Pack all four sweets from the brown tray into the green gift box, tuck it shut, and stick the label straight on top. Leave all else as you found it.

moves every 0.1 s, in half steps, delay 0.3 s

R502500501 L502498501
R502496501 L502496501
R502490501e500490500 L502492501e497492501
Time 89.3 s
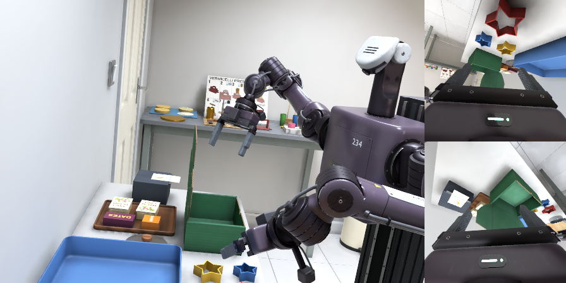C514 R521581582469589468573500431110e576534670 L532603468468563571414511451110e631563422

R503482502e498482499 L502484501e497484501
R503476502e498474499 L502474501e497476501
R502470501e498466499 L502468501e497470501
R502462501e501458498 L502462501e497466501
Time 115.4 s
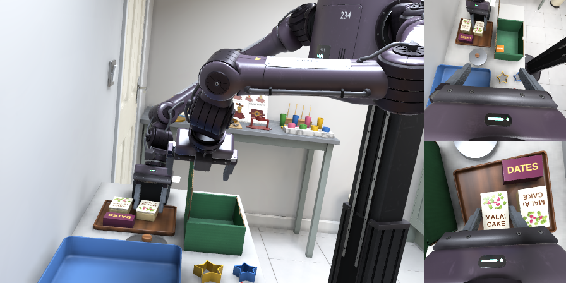C514 R469627557498591458400500505062e519522626 L501570481495574567600501507110e578504424

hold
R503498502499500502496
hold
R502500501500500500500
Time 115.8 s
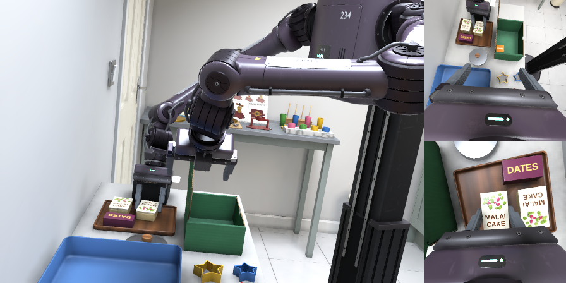C514 R469627557498591458400500505056e519522626 L501570481495574567600501507110e578504424

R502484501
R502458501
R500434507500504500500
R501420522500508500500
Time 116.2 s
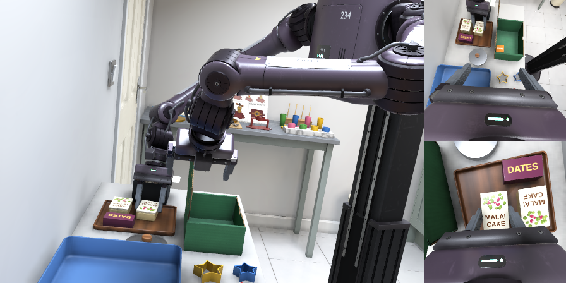C514 R469627557498591458400500505056e519522627 L501570481495574567600501507110e578504424

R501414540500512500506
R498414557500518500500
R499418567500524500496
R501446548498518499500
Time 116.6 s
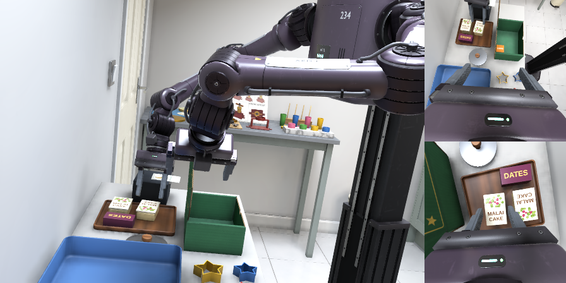C514 R468615559496591458400500509056e520516634 L501570481495574567600501507110e578504424

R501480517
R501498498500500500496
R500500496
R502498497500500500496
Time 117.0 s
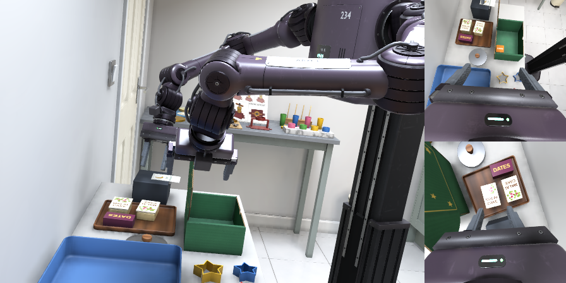C514 R468598572490591459403500523048e526506647 L501570482495574567600501507110e578504424

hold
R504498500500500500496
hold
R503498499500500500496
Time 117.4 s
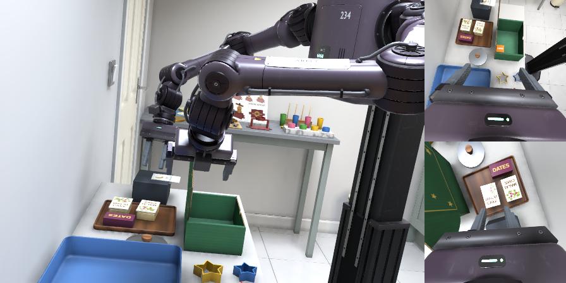C514 R468598572490591459403500523040e526506647 L501570481495574567600501507110e577504424

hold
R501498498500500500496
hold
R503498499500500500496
